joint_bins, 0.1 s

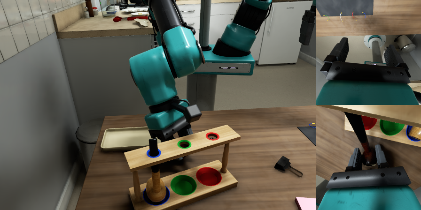R joints -12 68 56 -1 43 139, 840 -45 839, 22 37 -90, 79 -61 -5, 36. L joints -7 30 94 -23 60 19, 641 282 1040, 0 0 -100, 0 -100 0, 94. Camera 1247 -13 1181, -86 -17 -49, -17 98 -4

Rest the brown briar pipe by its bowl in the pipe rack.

129 129 125 136 126 117 1 128 128 128 128 128 128 255
